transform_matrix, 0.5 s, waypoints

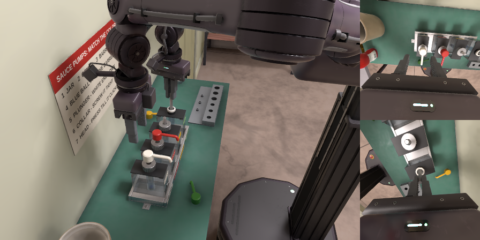R 472 55 918, 0 1 -100, 97 -24 0, 8. L 484 320 993, 0 0 -100, 0 -100 0, 51. Base. Camera 277 792 1434, 17 -76 -63, -98 -22 0
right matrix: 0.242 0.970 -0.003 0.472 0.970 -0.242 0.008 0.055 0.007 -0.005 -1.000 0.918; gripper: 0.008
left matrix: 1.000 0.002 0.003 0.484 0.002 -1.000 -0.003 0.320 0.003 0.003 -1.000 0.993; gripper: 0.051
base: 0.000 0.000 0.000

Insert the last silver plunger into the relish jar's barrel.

right matrix: 0.228 0.974 0.001 0.472 0.974 -0.228 0.003 0.055 0.003 0.001 -1.000 0.884; gripper: 0.000
base: 0.000 0.000 -0.001
